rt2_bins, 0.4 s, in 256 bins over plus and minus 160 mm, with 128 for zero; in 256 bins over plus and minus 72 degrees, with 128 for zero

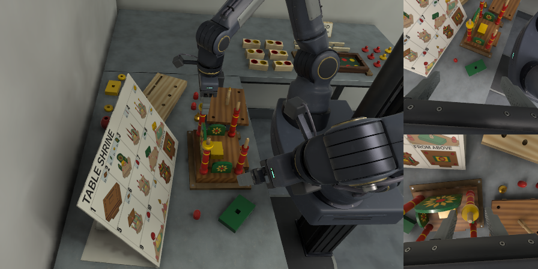R 418 -99 969, 0 0 -100, 0 -100 0, 50. L 333 274 1125, 16 -50 -85, -95 -31 0, 110. Base. Camera 532 621 1587, -11 -69 -72, -99 6 10

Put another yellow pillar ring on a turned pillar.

0 154 113 137 128 125 130 138 128 128 128 128 128 128 0 128 128 128
